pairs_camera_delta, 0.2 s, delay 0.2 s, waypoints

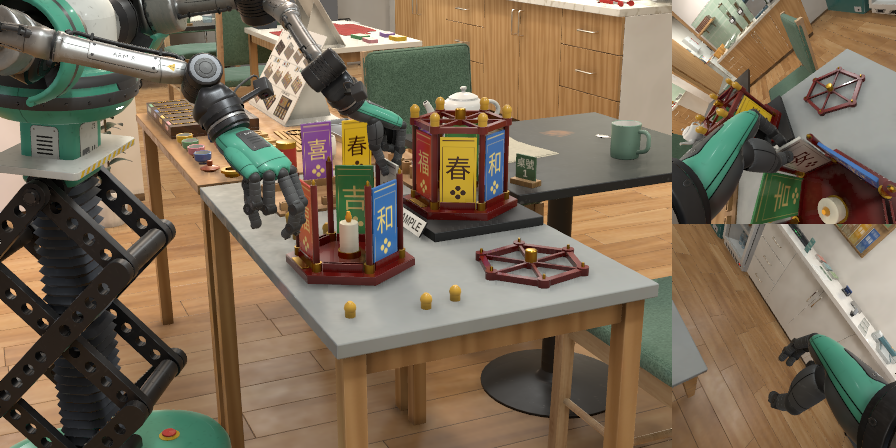R -87 -1 1309, 4 95 30, 77 16 -62, 50, tips 15 14 124, 24 79 125, 6 80 125, -10 40 66, -22 39 59. L 97 -104 1746, 9 94 33, -91 21 -36, 0, tips 15 -41 125, 16 -56 126, 7 -45 63, -10 -43 57, -22 -42 51. Base. Camera 1398, -3 -95 -32

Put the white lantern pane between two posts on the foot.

R: position x=+0 y=-1 z=+0 rotation rx=+0.0 ry=+0.0 rz=+0.0 grip=+1 thumb thumb_x=+0 thumb_y=-1 thumb_z=+0 index index_x=+0 index_y=+0 index_z=+0 middle middle_x=+0 middle_y=+1 middle_z=+0 ring ring_x=+0 ring_y=+0 ring_z=+0 little little_x=+0 little_y=+0 little_z=+0 | L: position x=+0 y=+4 z=+1 grip=+1 thumb thumb_x=+1 thumb_y=-9 thumb_z=-3 index index_x=+2 index_y=+10 index_z=-3 middle middle_x=+0 middle_y=+1 middle_z=+1 ring ring_x=+0 ring_y=+1 ring_z=+0 little little_x=+1 little_y=+0 little_z=+0 | base forward=+0 left=-1 turn_left=+0.0
